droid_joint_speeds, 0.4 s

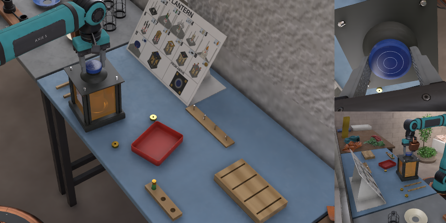R joints 14 -6 98 0 88 -75, 581 -133 1039, 0 0 -100, -87 49 0, 58. Base. Camera -427 -956 2105, 63 33 -70, 50 -86 4

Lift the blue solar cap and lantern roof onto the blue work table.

[0.00, 0.01, -0.07, 0.00, 0.07, 0.00, 0.57, 0.000, 0.000, 0.000]
